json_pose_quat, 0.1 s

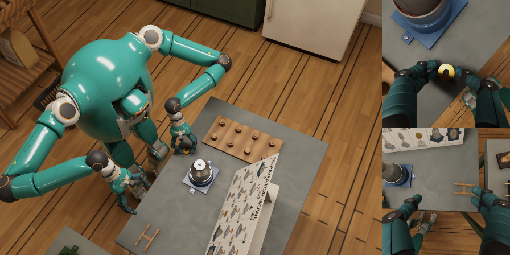R 432 -270 199, 47 13 -87, 25 -97 0, 97, tips 0 -57 146, 12 57 146, -12 57 146. L 361 51 20, 37 -20 -91, -67 -73 -11, 33, tips 0 25 145, 12 -25 146, -12 -25 147. Base. Camera 950 -455 1397, -40 37 -84, 76 65 -7
{"right": {"position": [0.432, -0.270, 0.199], "rotation": [0.034, -0.960, -0.124, -0.249], "gripper": 0.097, "thumb": [0.000, -0.057, 0.146], "index": [0.012, 0.057, 0.146], "middle": [-0.012, 0.057, 0.146]}, "left": {"position": [0.361, 0.051, 0.020], "rotation": [0.025, 0.905, -0.365, 0.216], "gripper": 0.033, "thumb": [0.000, 0.025, 0.145], "index": [0.012, -0.025, 0.146], "middle": [-0.012, -0.025, 0.147]}, "base": [0.000, 0.000, 0.000]}

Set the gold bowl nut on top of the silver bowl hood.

{"right": {"thumb": [0.000, -0.058, 0.146], "index": [0.012, 0.057, 0.147], "middle": [-0.012, 0.057, 0.147]}, "left": {"position": [0.361, 0.051, 0.019], "rotation": [0.023, 0.905, -0.365, 0.216], "gripper": 0.011, "thumb": [0.000, 0.016, 0.143], "index": [0.012, -0.017, 0.145], "middle": [-0.012, -0.016, 0.145]}}
